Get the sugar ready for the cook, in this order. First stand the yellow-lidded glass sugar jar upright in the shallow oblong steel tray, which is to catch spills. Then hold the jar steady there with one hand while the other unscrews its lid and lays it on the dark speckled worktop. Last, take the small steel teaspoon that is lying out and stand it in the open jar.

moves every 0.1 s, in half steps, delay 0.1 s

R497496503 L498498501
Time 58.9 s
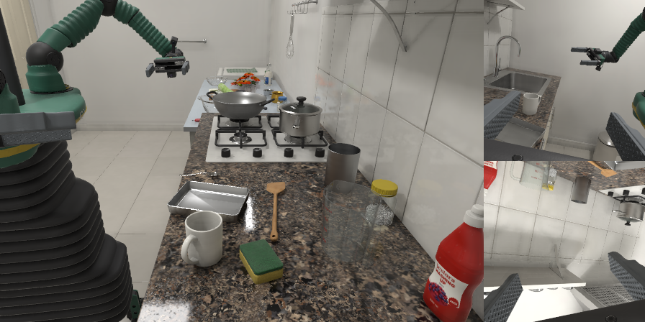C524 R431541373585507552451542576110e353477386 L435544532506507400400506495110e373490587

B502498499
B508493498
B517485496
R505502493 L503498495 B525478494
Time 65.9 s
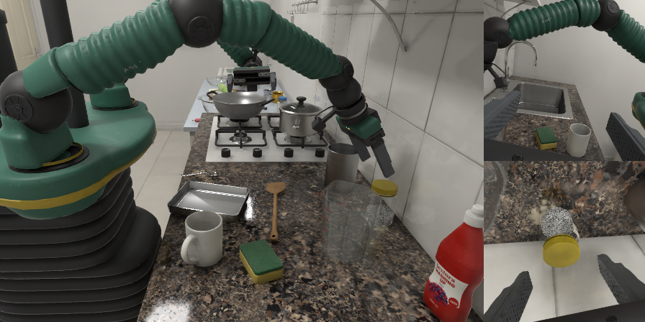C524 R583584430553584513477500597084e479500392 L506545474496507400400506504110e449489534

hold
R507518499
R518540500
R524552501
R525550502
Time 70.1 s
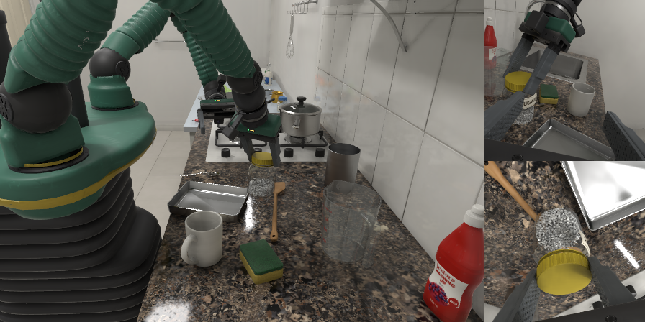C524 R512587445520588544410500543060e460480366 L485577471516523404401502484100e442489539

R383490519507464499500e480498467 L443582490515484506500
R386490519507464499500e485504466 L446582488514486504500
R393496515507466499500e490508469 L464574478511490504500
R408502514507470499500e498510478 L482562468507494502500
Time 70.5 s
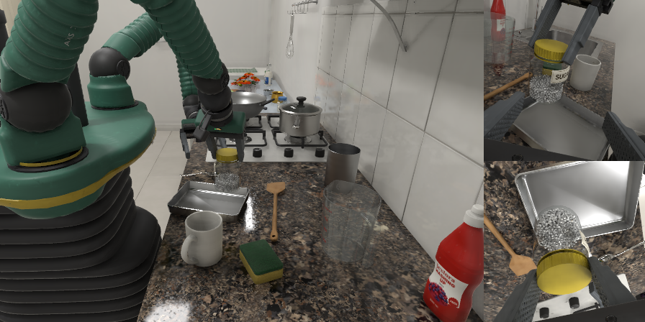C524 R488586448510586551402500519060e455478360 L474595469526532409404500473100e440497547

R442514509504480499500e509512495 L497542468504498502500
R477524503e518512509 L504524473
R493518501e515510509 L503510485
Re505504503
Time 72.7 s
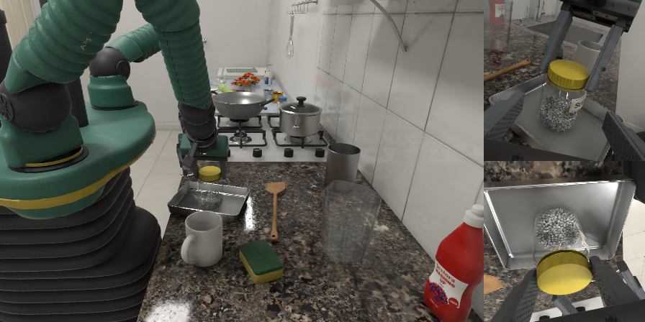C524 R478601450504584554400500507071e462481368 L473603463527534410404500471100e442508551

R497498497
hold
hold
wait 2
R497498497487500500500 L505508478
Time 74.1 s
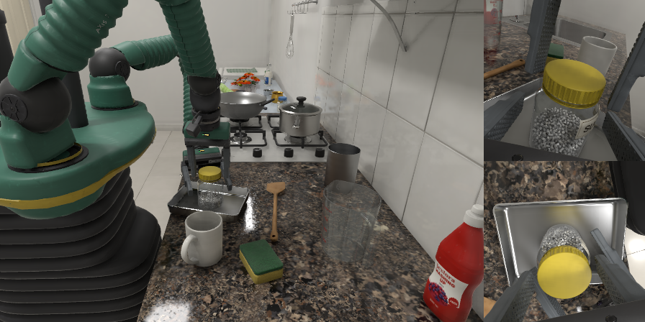C524 R478600449501599517400500507078e459474389 L479611447527534410404500471100e449524551

R499494496477500501500
R497494497487500500500
hold
hold
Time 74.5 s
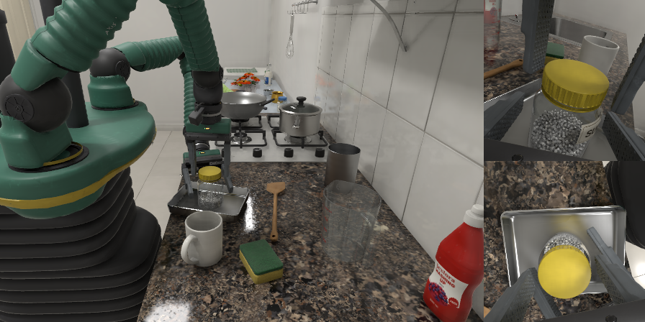C524 R478600449500600500400500507078e460476396 L479612445527534410404500471100e450526551

L499498496500500500460
L500498497500500500460
L499496498500500500460
hold
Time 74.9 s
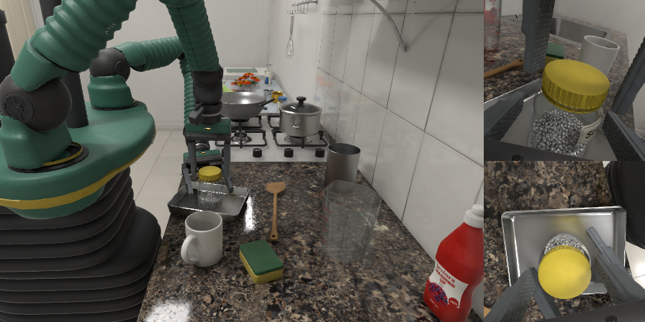C524 R478600449500600500400500507078e460476396 L480612444527534410404500471100e450526551

hold
L497498497502500499460
L497498497502500499460
L499498498500500500490
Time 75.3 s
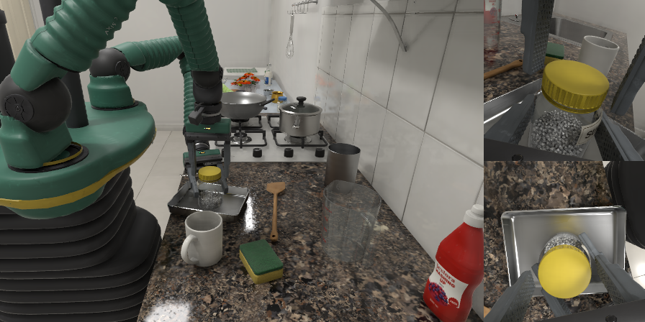C524 R478600449500600500400500507078e460476396 L479612444527534410404500471071e450526551

L499498498500500500490
L499498498500500500490
hold
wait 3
R496498495500540500500
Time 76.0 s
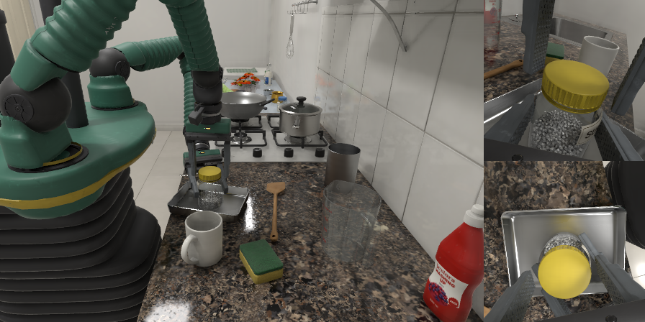C524 R478600449500600500400500507078e460476396 L479612444527534410404500471071e450526551

R496498495500582500500
R496498495500600500500
R497496497500600500500
R499496498499600498500
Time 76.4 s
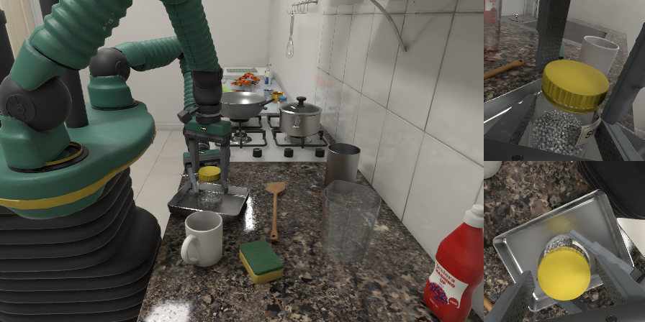C524 R478600448500600500414499552078e458474399 L479612444527534410404500471071e450526551

R499496498499600498500e493496511
R499498498500600500500e500500503
R499498496500600500500e500502500
R499498498500600500500e500502500
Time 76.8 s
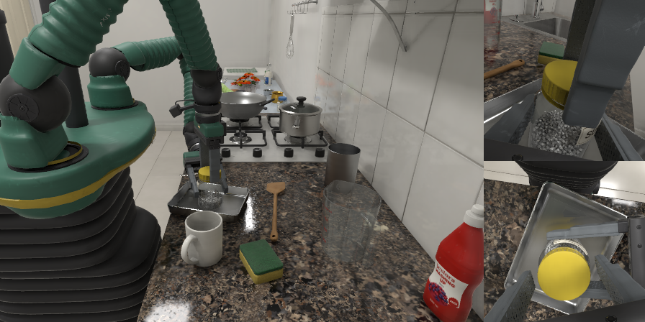C524 R478600448500600500471500596078e455473402 L479612445527534410404500471071e450526551

R497496497500600500500e502500499
R499496498500600500500e501500502
R499498498499600498500e500500503
R499498498499600498500e501502502
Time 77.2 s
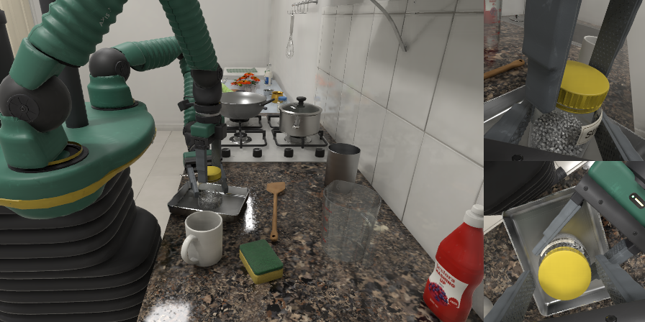C524 R478600448500600500542500591078e455472402 L479612445527534410404500471071e450526551

R497498497500594500500
R497498497500560500500e503500500
R497498497500522500500
hold
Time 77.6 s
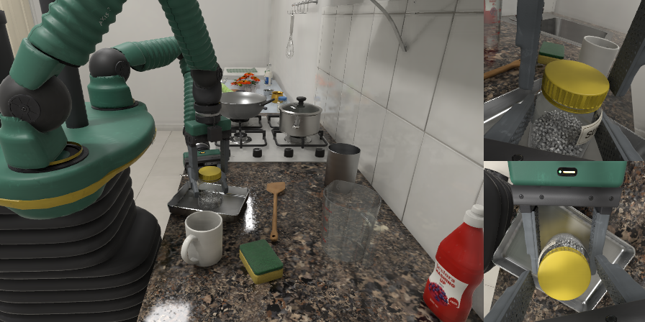C524 R478600448500600500587500550078e455472402 L479612445527534410404500471071e450526551

R499496498500500500460
R499496498500500500460
R499498498500500500460
R497498497500500500490
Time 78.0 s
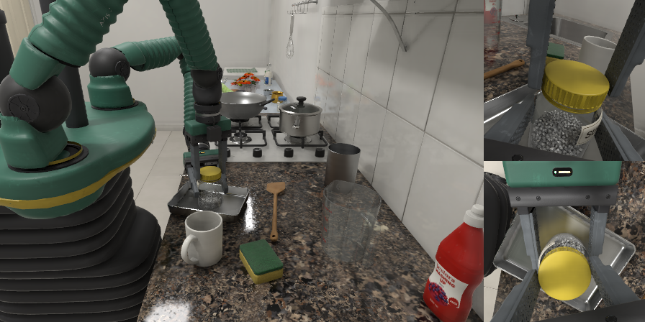C524 R478600448500600500588500548061e455472402 L479612445527534410404500471071e450526551

R497498497502492499490
R497498497502452499490
R497498497500410500500
R499498498500386500500
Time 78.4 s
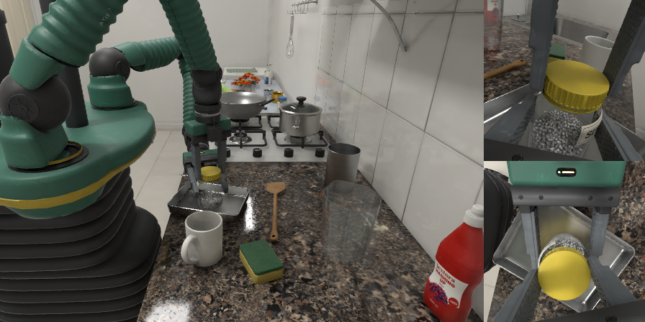C524 R478600448500600500581500558060e456473401 L479612445529534410405500470071e449526552

R499498498501382502500
R497498497501384502500
R497498497500386500500
R497498497500386500500
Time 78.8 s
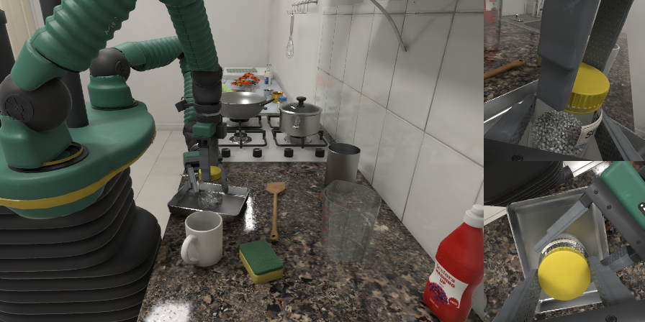C524 R478599448500600500512500599060e461476395 L480612445527534410404500471071e450526551

R497498497501386502500
R497498497501386502500
R497498497500386500500
R497498497500386500500
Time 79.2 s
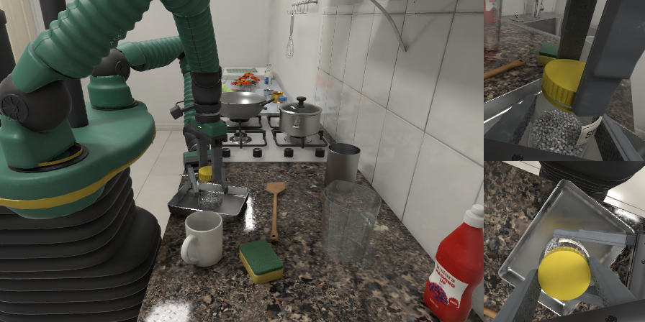C524 R478599448500600500435500576060e466481389 L479612444527534410404500471071e450526551

R496498498500386503500
R497498500498386501500
R499498498500386500500
R497498497501386502500
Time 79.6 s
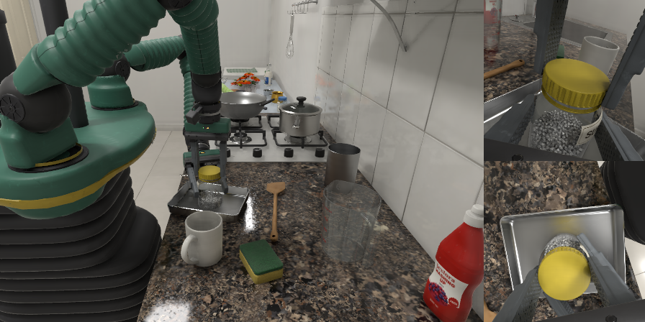C524 R478599448500600500401500513060e471487384 L479612444527534410404500471071e450526551

R497498497498386501500
R497496497498386501500
R496496498498386501500
R497498497500386500500
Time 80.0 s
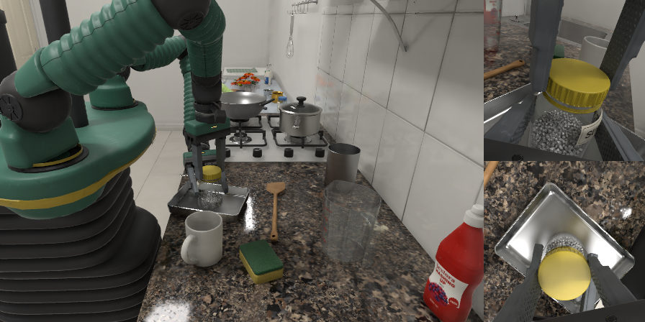C524 R478599448500600500430500428060e475494379 L479612444527534410404500471071e450526551

R497496497500386500500
R497496497498386501500
R499496498498386501500
R499496498500386500500
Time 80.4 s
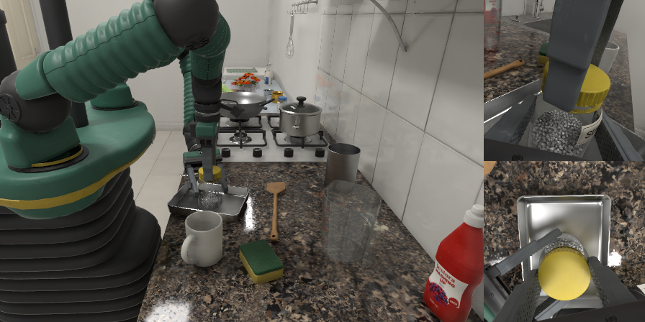C524 R478599448500600500506500400060e478500376 L479612444527534410404500471071e450526551

R496496498500392500500
R496492498500430500500
R497490497
R499490498
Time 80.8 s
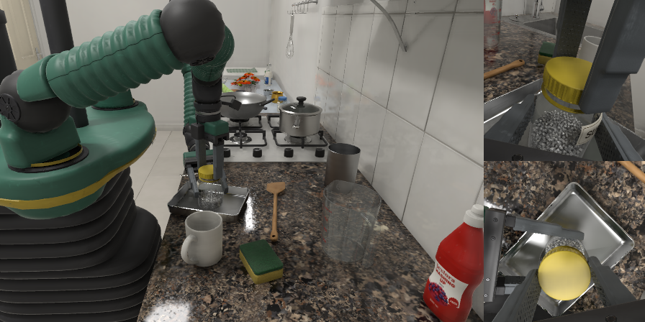C524 R478598448500600500569500428060e480505374 L479612444527534410404500471071e450526551

hold
hold
hold
R497476497
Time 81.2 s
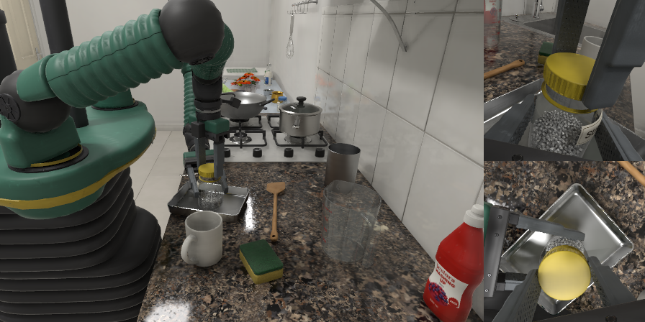C524 R478597448500600500570500429060e480504374 L479612444527534410404500471071e450526551

R503454497
R525458492499510498500
R552474488500522500500
R575490484500532500500
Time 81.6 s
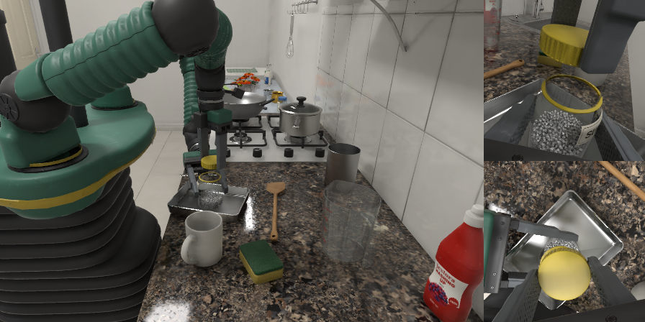C524 R482591448500600500567500426060e478501373 L479612444527534410404500471071e450526551

R590502483500538500500
R597516482499540498500
R600530482500540497500
R600540482500538497500
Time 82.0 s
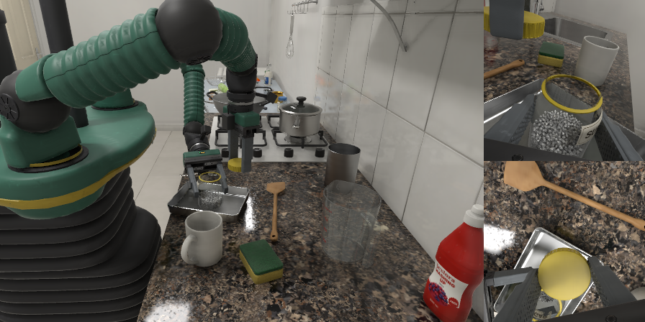C524 R501592445499600500544500410060e479504372 L479612444527534410404500471071e450526551

R601544481500538497500
R603548480500540497500
R601548481500540497500
R601548481500538497500
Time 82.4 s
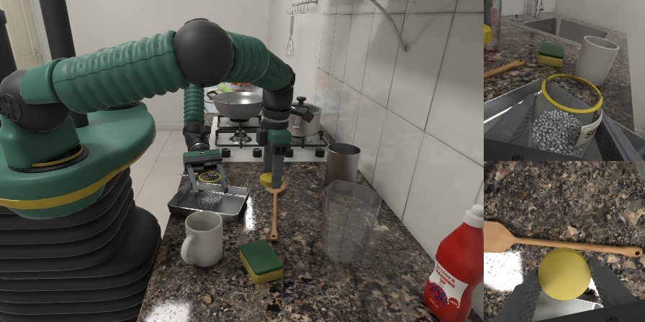C524 R522602441498600500517500401060e483513376 L479612444527534410404500471071e450526551

R597550482499538496500
R578558485499530496500
R555562488499522496500
R529554494502512496500
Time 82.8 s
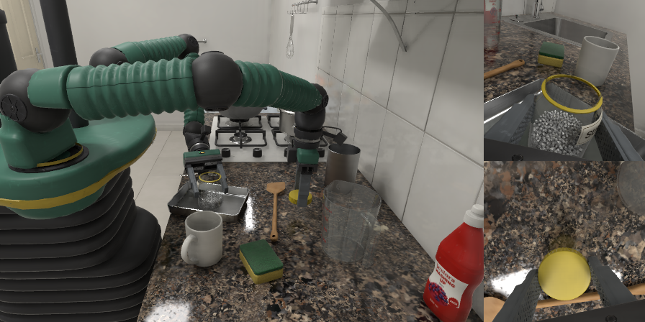C524 R539612438498600499495499400060e486525385 L479612444527534410404500471071e450526551

R509542498
R499530498
R497520500499500498516
R497508500
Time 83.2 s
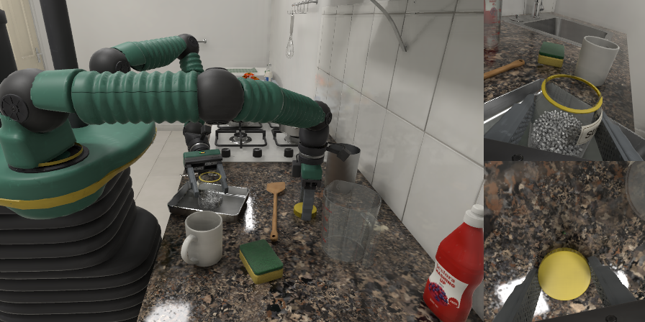C524 R543623437500600500489500401060e487531387 L479612445527534410404500471071e450526551

hold
R497498497
hold
hold
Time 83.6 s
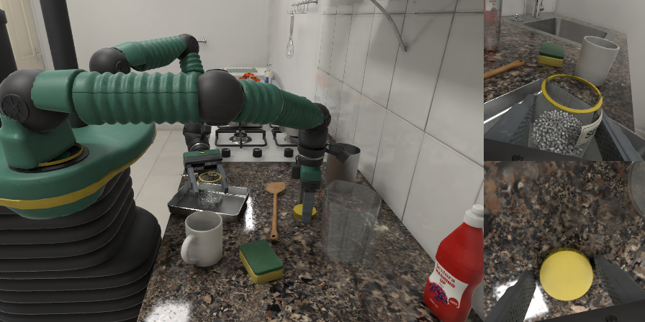C524 R543624438500600499489499401076e487532388 L479612445527534410404500471071e450526551

R497470497 L497498497502500499527
R495444494502500499500 L496496501
R482428476502500493500 L489484522
R468428451503500485500 L483472548
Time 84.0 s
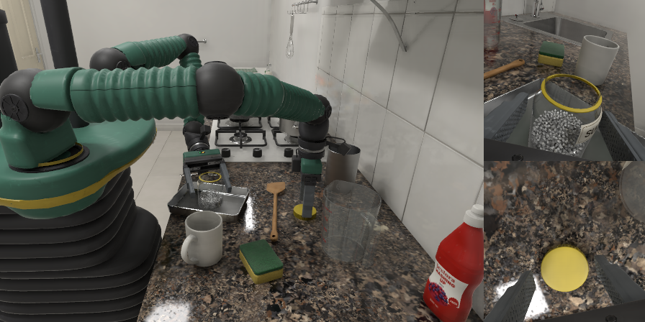C524 R543619437500600500489500401076e487529386 L479612445527534410404500471091e450525551

R455432433502500480500 L475464567503504497500
R449440426502500477500 L470462574509508495500
R448444424504500476500 L473472561516516492500
R446446422502500477500 L480484542521522488460
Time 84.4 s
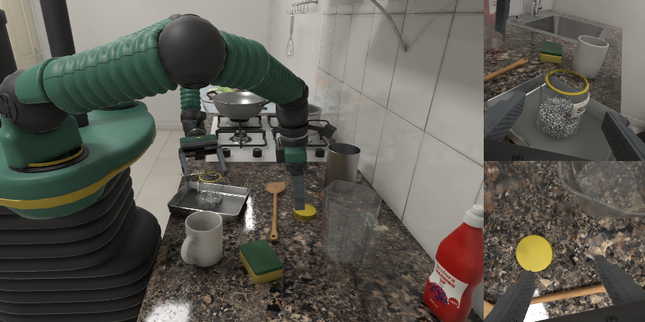C524 R534604424517599501490503401076e480511366 L474605460525538411403504474098e444510550

R449446423502500477500 L483494527524526485460
R450446424502500477500e417436428 L485498520526526484460
R453450430502500480500 L487498519526526484460
R457458442502500483500 L487498519524528485469
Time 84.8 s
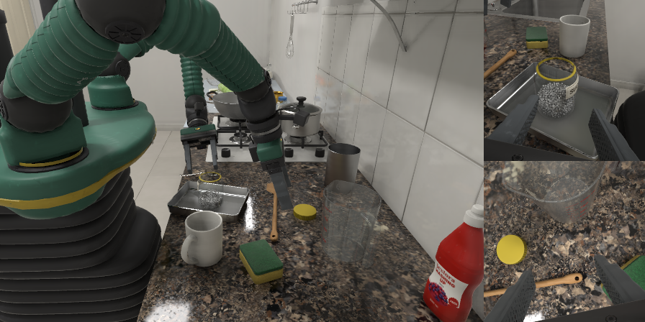C524 R524593408534594503491507401076e464495349 L471604466514551415402517494058e444496543

R469468456501500486500 L487500519524528485500
R479478471501500492500 L488500520525528487500
R489488486 L488500520524528488500
L487498521521528488500
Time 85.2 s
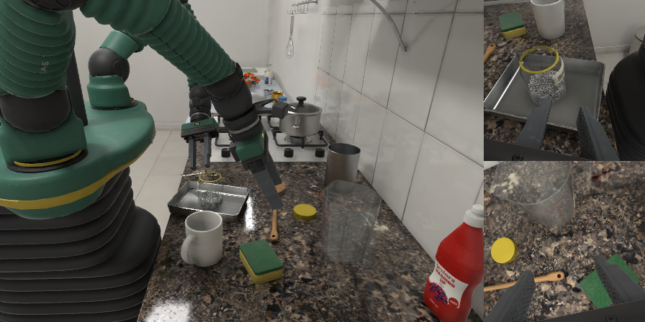C524 R518587400542591504491508401076e451487342 L469604470504565424405526517034e445486535

L487498521521530488500
L487498521521532491500
L487500521521532491500
L487498521519532492500
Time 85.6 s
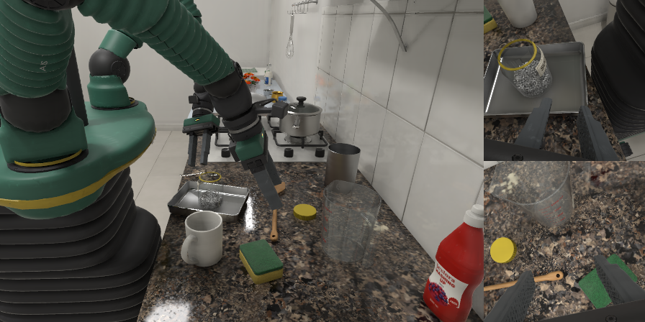C524 R518587400542591504491508401076e450487341 L467604474495574433412529539034e446479526

L485498520518534493500
L487498521519534495500
L487498521519534495500
L487496521516536494500
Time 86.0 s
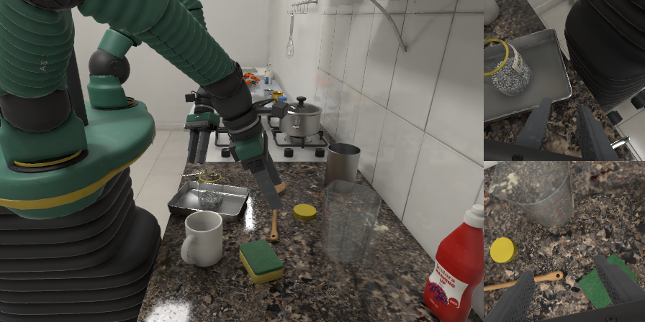C524 R518587400542591504491508401076e450487341 L464604479484584448428526565034e446475517

L485496523516536497500
L486496524516536497500
L486496524514536499500
L487496521514536501500
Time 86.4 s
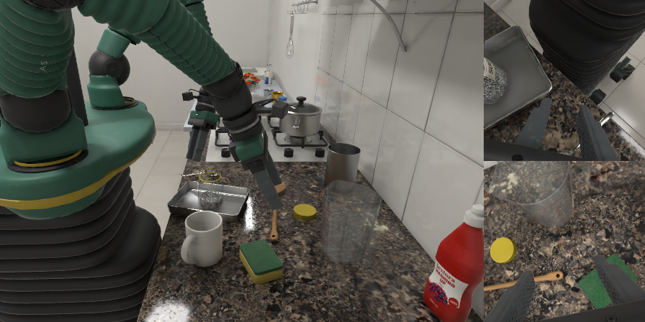C524 R518587400542591504491508401076e450487341 L461604484475590463448520583034e447472509

L487496521514536501500
L488496523513536503500
L486496524513538503500
L486498524512538505500
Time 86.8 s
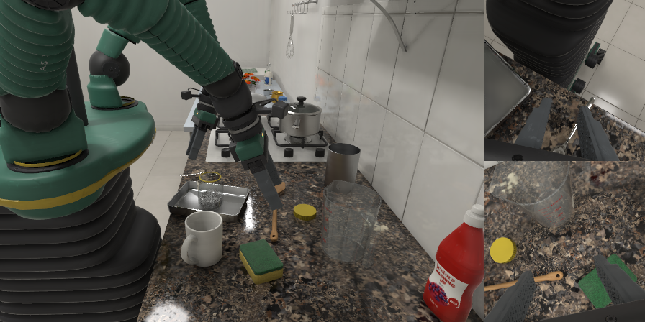C524 R518587400542591504491508401076e450487341 L459604489466592479472511595034e448470503

L486500524512536505500
L485508523511534504500
L484526518510530502500
L486542514507524502500
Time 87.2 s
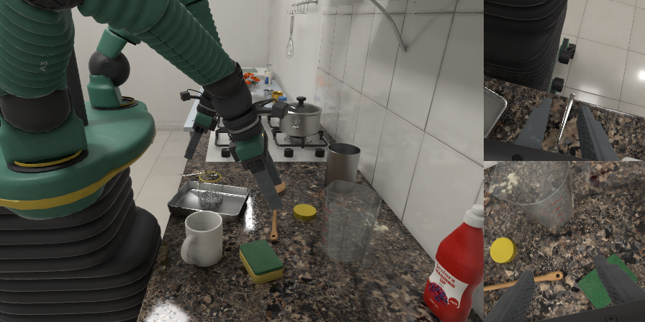C524 R518587400542591504491508401076e450487341 L456605493460592496497503600034e450471498

L489544509506512501500
L491536505503504500500
L494520502
hold
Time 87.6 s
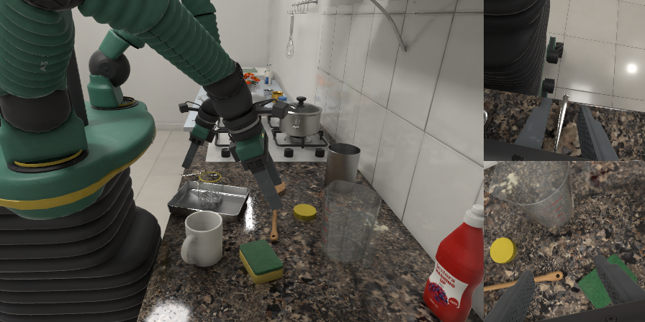C524 R518587400542591504491508401076e450487341 L455614495459591502505500600034e458477497

L497498500
hold
hold
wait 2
R500498503 L497498503
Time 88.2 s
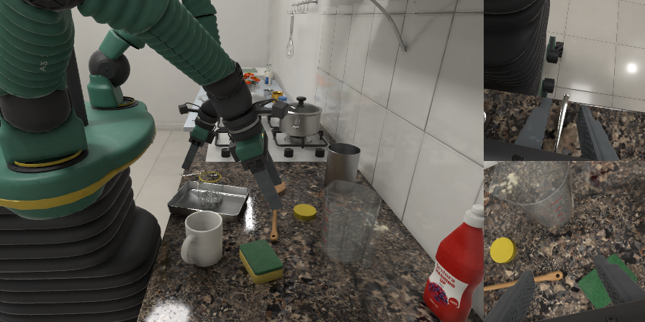C524 R518587400542591504491508401076e450487341 L454614495459591502505500600034e459478496

hold
R497496503
L498498501
hold
hold
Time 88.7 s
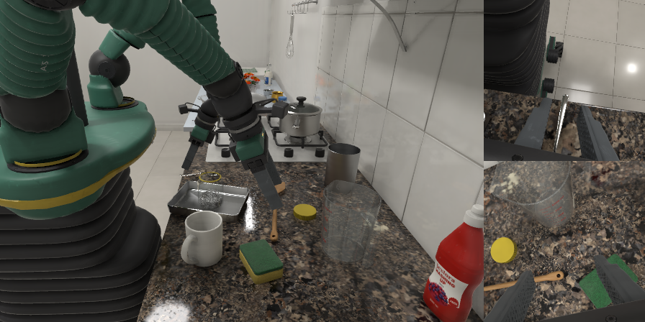C524 R518587400542591504491508401076e450487342 L454614495459591502505500600034e458478497

L491514502
L487528503
L488532502
L493526501
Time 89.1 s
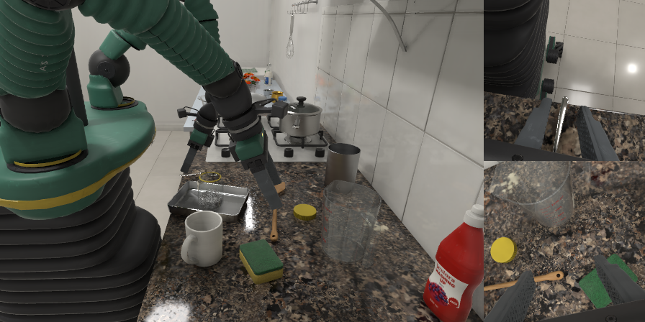C524 R518587400542591504491508401076e450487342 L453619495459591502505500600034e461480497

L497518500
L498510501
hold
hold
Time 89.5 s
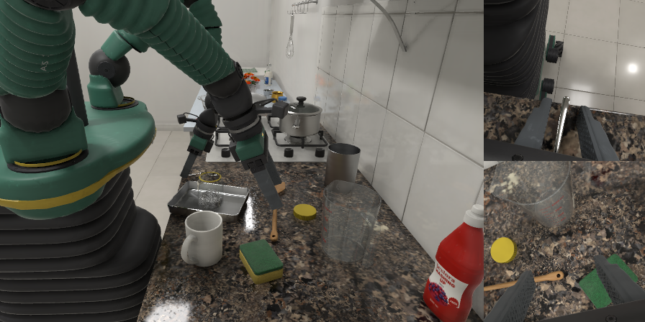C524 R518587400542591504491508401076e450487342 L453622495459591502505500600034e464484497

hold
L497498500500500500466
hold
hold
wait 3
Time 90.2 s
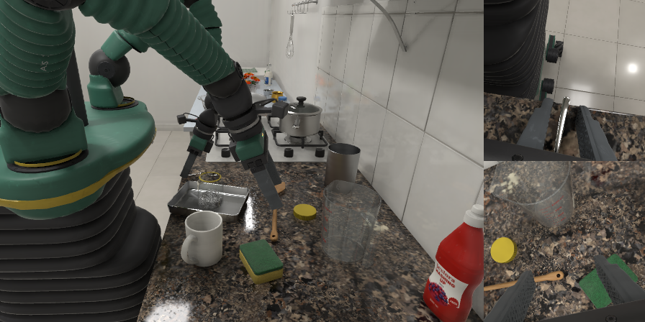C524 R518587400542591504491508401076e450487342 L453623495459591502505500600024e464484497

hold
hold
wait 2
L498474501
L499450498499498498500
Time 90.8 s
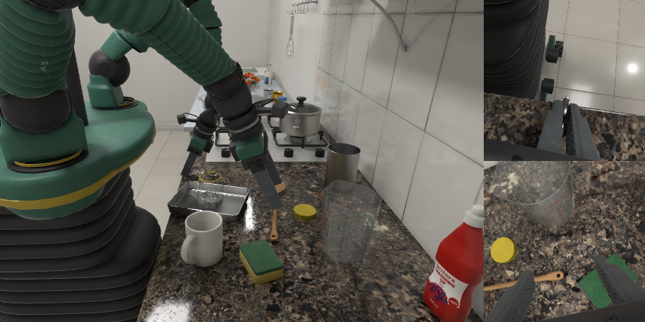C524 R518587400542591504491508401076e450487342 L453623495459591502505500600007e464484497

L501438489493490501500
L505442478488482505500
L509452470482474507500
L512462464481470508500
